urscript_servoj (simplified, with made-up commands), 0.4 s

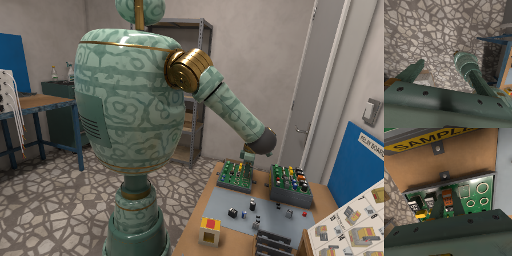R joints 34 42 -52 83 79 -94 128, 431 -309 41, 1 0 -100, -94 -35 0, 20. L joints 106 80 -82 107 155 -141 84, 362 438 439, 0 -1 -100, 0 -100 1, 110. Torso joints 463. Base. Camera -448 -634 554, 74 59 -32, 64 -77 7
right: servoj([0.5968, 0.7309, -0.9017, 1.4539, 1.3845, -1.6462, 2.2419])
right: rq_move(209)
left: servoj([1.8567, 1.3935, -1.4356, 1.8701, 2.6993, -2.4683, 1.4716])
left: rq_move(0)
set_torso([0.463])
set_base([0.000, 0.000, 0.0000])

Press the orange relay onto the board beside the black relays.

right: servoj([0.5944, 0.7467, -0.9024, 1.4895, 1.3940, -1.6605, 2.2664])
right: rq_move(255)
left: servoj([1.8597, 1.3948, -1.4356, 1.8705, 2.7033, -2.4720, 1.4739])
set_base([0.000, 0.000, 0.0002])
